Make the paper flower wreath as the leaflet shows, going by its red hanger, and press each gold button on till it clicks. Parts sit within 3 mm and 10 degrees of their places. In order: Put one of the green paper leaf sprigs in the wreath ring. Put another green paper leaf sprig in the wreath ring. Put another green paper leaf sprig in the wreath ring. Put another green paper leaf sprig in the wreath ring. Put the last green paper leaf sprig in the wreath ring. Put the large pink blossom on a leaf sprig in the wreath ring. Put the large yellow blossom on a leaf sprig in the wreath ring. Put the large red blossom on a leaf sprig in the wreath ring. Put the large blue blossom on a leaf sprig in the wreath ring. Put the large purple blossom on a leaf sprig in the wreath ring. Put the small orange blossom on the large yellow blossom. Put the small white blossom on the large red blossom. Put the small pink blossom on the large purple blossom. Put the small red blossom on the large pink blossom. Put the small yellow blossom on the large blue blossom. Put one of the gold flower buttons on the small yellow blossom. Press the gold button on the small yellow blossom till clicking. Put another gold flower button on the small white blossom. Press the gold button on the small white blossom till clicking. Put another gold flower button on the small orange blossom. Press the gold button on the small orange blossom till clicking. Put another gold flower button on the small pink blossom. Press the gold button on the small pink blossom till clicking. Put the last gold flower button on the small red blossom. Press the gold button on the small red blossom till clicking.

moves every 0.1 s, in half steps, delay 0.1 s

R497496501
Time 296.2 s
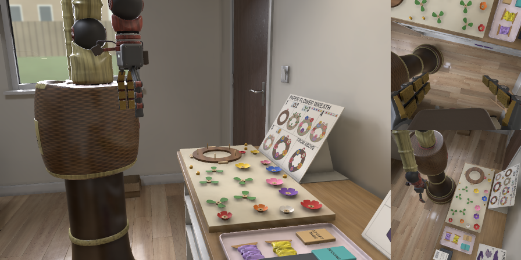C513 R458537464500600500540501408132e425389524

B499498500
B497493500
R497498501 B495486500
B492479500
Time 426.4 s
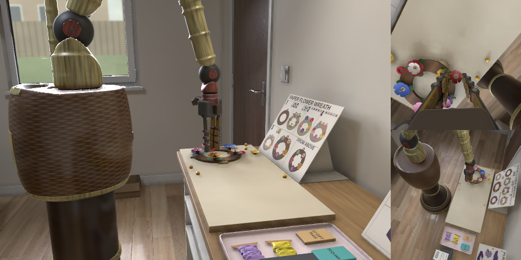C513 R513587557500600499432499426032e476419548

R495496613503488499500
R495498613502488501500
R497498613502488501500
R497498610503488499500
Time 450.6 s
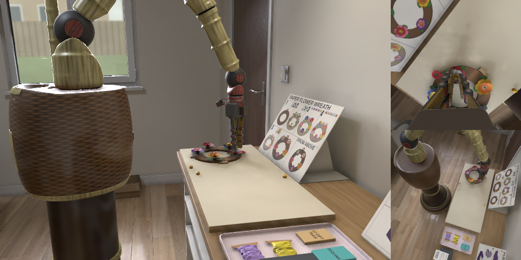C513 R540592577500600500441500419012e486433558

hold
R498498499
R496500499
R494500498
R497500498
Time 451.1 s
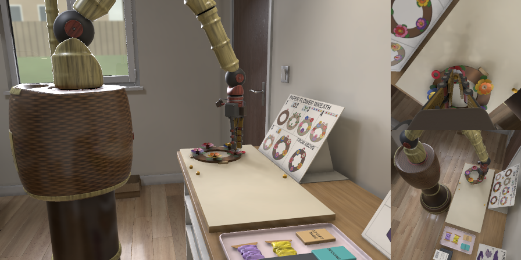C513 R539592577500600500441500420012e486434558

R498502499
R498504499
R498504499500500500507
hold
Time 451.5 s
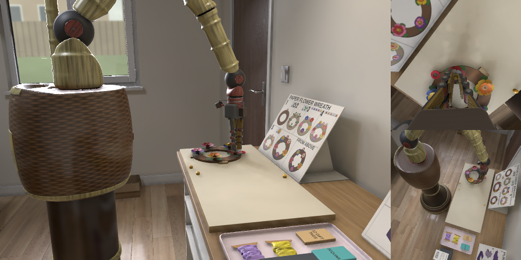C513 R539593577500600500441500420012e486434558

hold
hold
hold
hold
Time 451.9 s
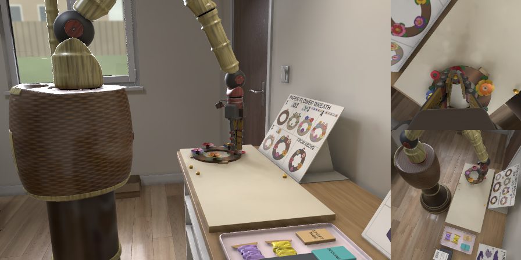C513 R539594577500600500441500419019e486435558

hold
hold
R500490500
R502484501500500500480
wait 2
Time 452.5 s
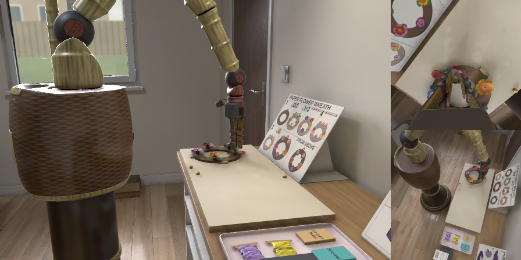C513 R540592578500600500441500420019e486434558

hold
hold
hold
hold
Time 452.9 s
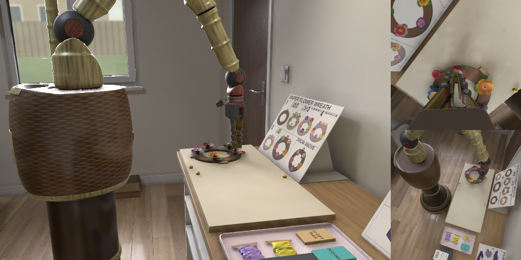C513 R540592578500600500441500419002e486434558

hold
hold
R500500500
R502502501
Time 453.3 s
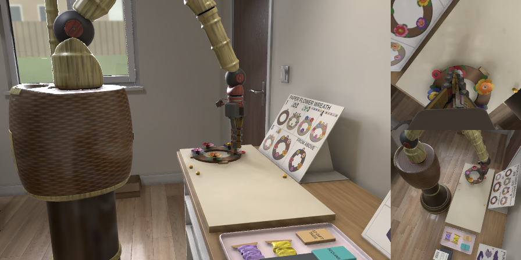C513 R540592578500600500441500419000e486434558

R502504501
R498506499
R497506498
R497508498
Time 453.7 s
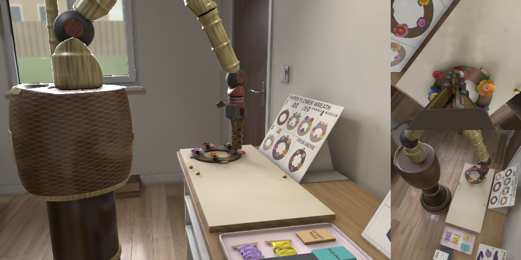C513 R540593578500600500441500420000e487435559

R497508498
hold
hold
R498498496
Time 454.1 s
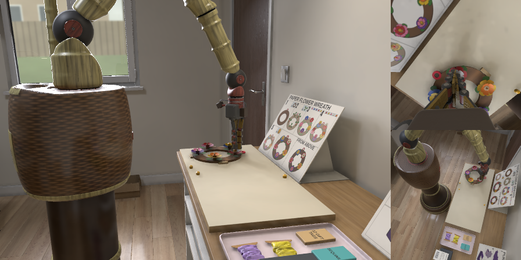C513 R540593578500600500441500420000e487435559

R498484496
R508474479500500500520
R526472448
R541480419
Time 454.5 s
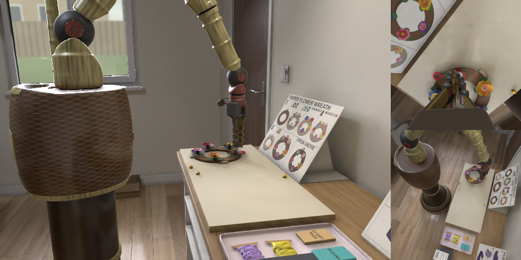C513 R542590575500600500441500419000e486433558

R553490406
R557496403
R557498403
R556496402
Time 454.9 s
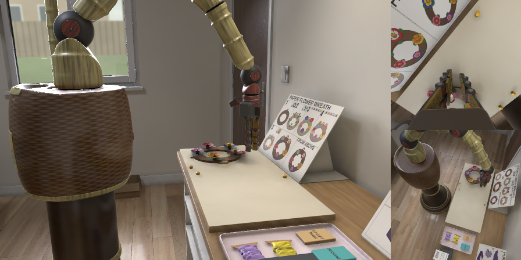C513 R552589558500600500441500420020e491435546

R553496403
R555496404
R555498404
R554502408
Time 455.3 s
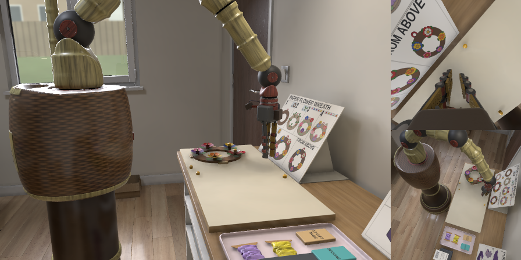C513 R564589537500600501441500419020e496439533

R549512415
R536522437
R518532467
R505528489
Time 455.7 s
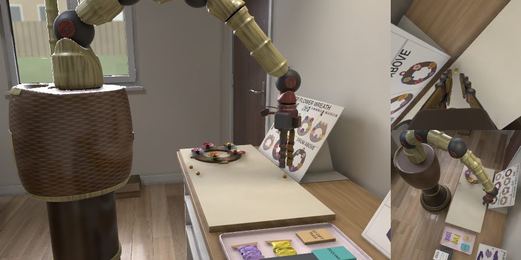C513 R576593519499600501441500420020e501448522

R498512499
hold
R496496502
hold
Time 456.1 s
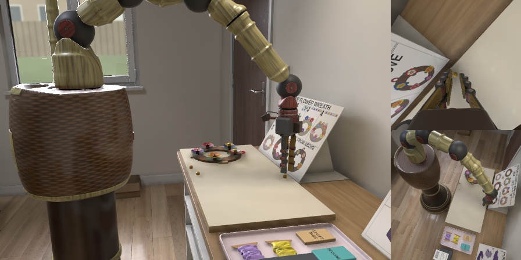C513 R576596518500600500441500419020e502452522

hold
R496502502
R495510504
R495518504
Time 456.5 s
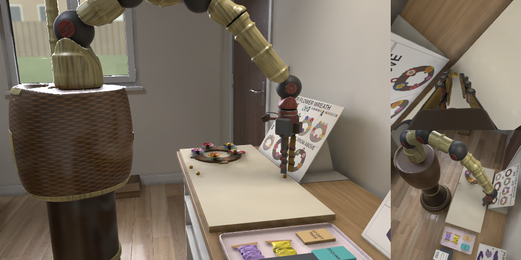C513 R576597518500600500441500419020e502453522

R498520503
R499514502500500500490
hold
hold
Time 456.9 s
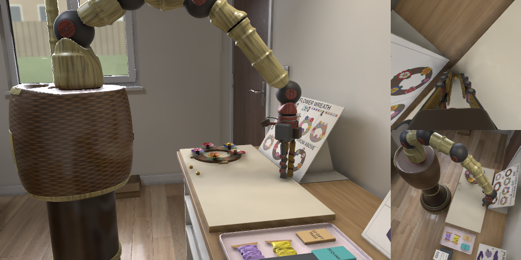C513 R576602518499600500441500419020e503456522

hold
hold
hold
hold
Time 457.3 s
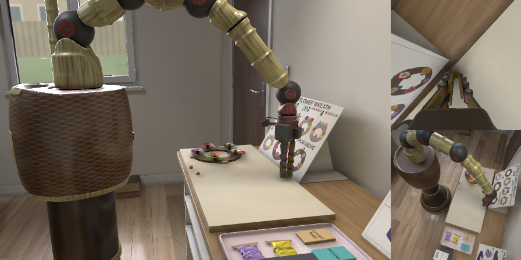C513 R576602518500600500441500419012e503456522

hold
R497490501
R497480501
R493462503
R491442506
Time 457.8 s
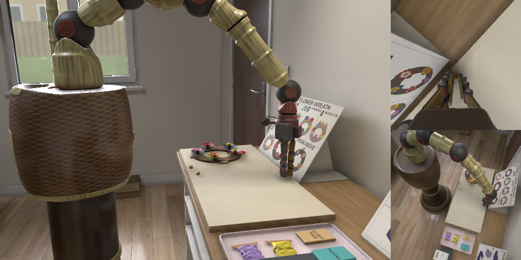C513 R576600518500600500441500419012e502455522

R477436518
R451450539
R430472556500500500500
R422486563
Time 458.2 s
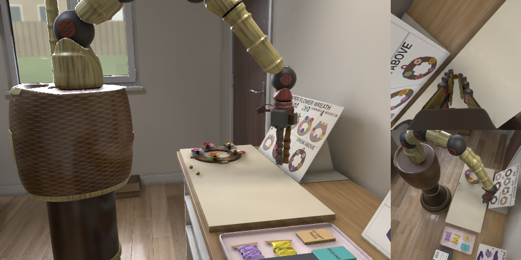C513 R573590521500600500441500419012e498443524

R418496565
R418498565
R418498565
R419498563
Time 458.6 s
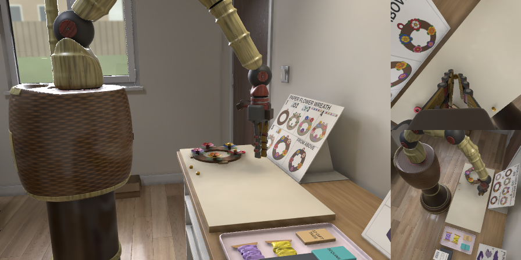C513 R554588536501600500441500419012e492433533

R418496565
R418496565
R418496565
R418498565
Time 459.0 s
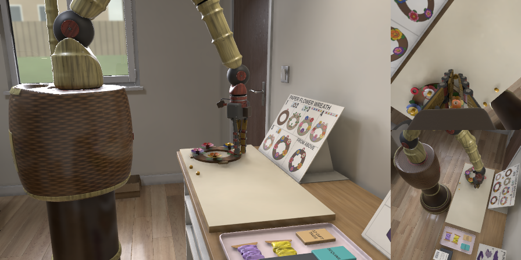C513 R537588550501600500441500419012e485427542

R423500561
R434502554
R451508539
R468516522
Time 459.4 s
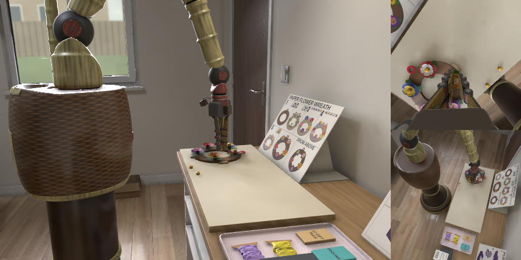C513 R521588563501600499441500419012e479423551

R487514508
R494506501
hold
hold
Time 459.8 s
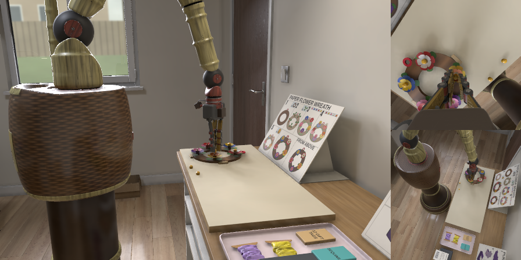C513 R517591566500600500441500419012e479425554

hold
hold
hold
R499500497
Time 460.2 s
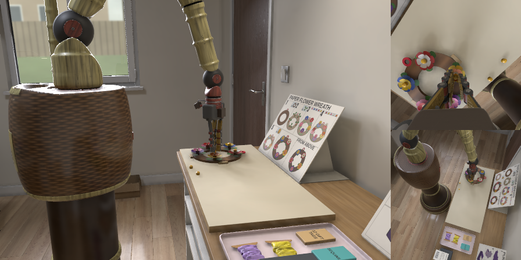C513 R517592566500600500441500419012e479425554

hold
R499502497
R499504497
R499504497
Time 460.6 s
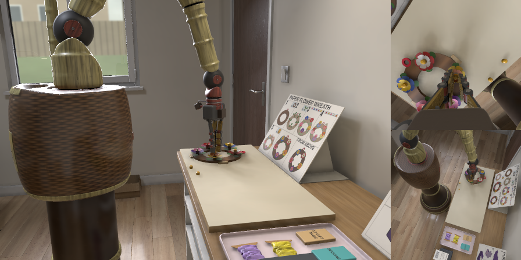C513 R517592566500600500441500419012e479426554

R498504499
R498502499500500500508
hold
hold
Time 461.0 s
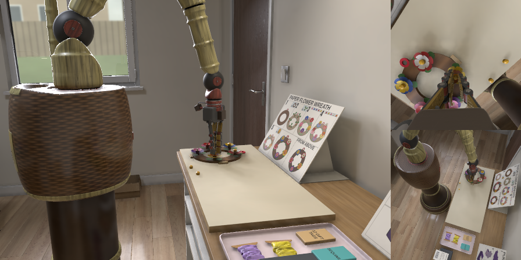C513 R517594566500600500441500419012e480427554

hold
hold
hold
hold
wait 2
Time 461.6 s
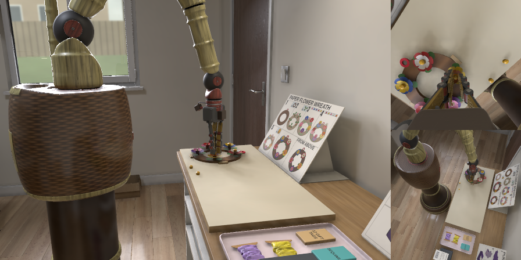C513 R517594566500600500441500419016e480427554

hold
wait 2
R500490500
R502486501500500500480
R502488501
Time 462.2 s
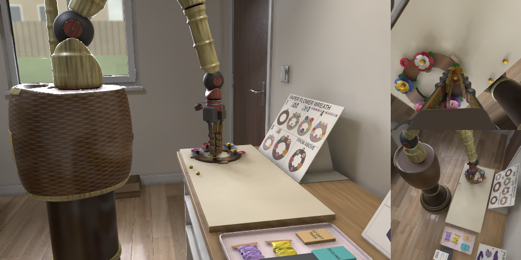C513 R517593566500600500441500419020e480426554

R498494499
hold
hold
hold
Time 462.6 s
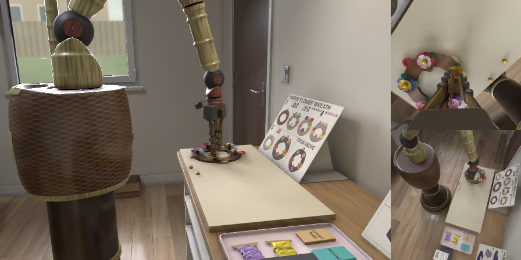C513 R517592566500600500441500419009e479426554

hold
hold
hold
R500500500
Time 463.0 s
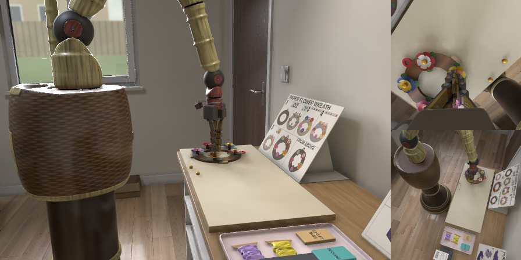C513 R517592566500600500441500419000e479426554

R502504501
R500504500
R498504499
R498506499
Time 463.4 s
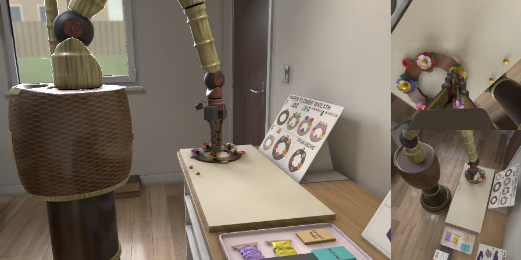C513 R518593567500600500441500419000e480427554

R498510499
hold
hold
R497506498
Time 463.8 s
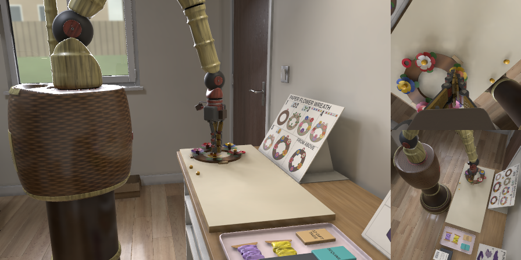C513 R518593567500600500441500419000e480427554

R497494498
R495482494501500498520
R483474469
R469472440
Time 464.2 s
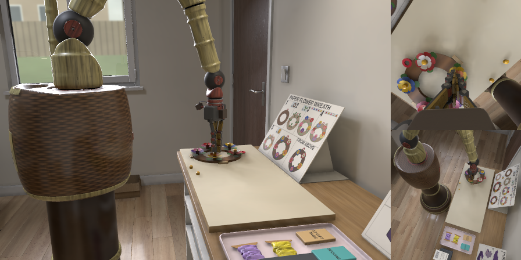C513 R518592567500600500441500419000e479426554

R458482417
R456492406
R454500402
R456500406
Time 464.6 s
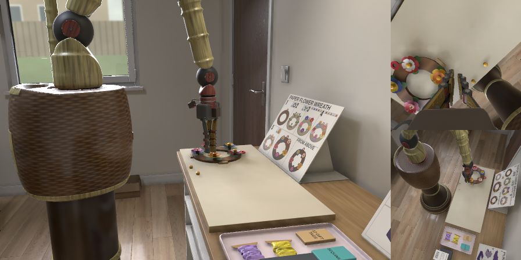C513 R510589551501600501441501419013e477420543

R457510414
R464522426
R474532453
R489532478
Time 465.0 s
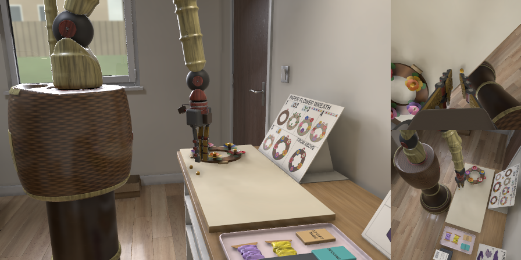C513 R502591534501600501441501419020e476420531

R496522495
hold
hold
hold
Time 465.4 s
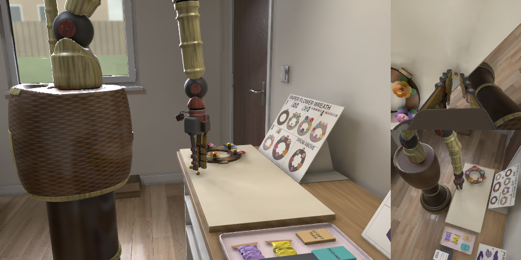C513 R500597530500600500441500419020e479425529

hold
hold
R500500500
R497508501
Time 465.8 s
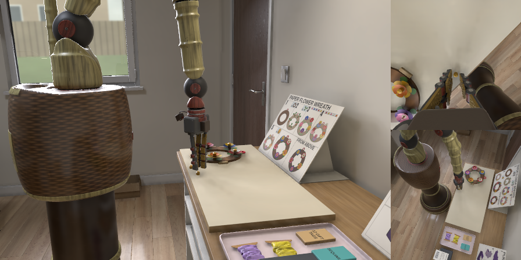C513 R500596530500600500441500419020e479425529

R496516499
R496520499
R497518501500500500490
R497510501
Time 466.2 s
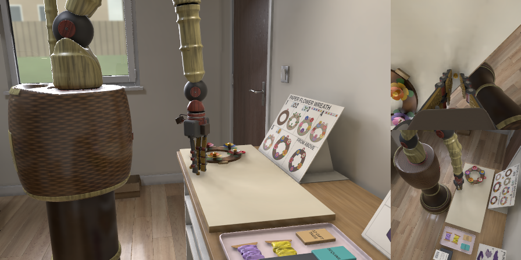C513 R500600530500600500441500419020e480428529

hold
hold
hold
hold
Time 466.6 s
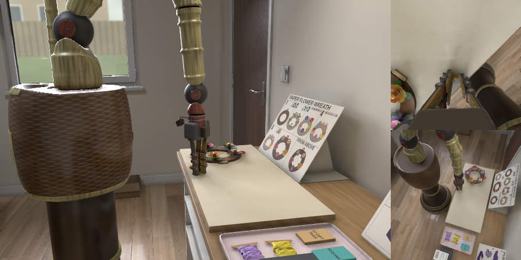C513 R500602530500600500441500419017e481429529

hold
hold
hold
hold
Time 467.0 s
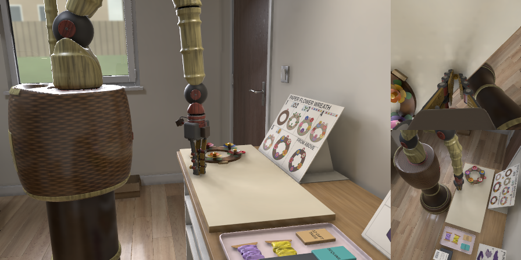C513 R500602530500600500441500419012e481429529

R497490501
R497480501
R498462503
R497444508
R498440528
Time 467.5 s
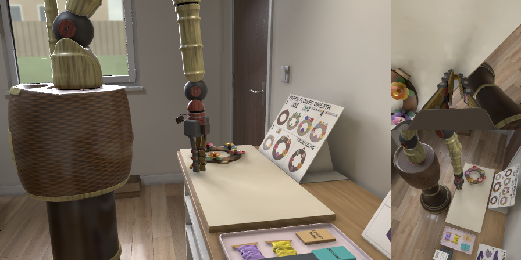C513 R500598530500600500441500419012e479426529

R497454561
R497474588
R500488602
R497496605
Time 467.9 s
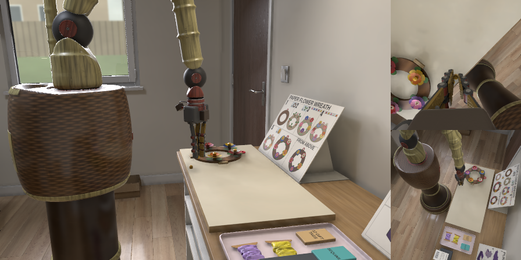C513 R500588541500600500441500419012e474417538

R496500604
R495498601
R497496603
R499498597
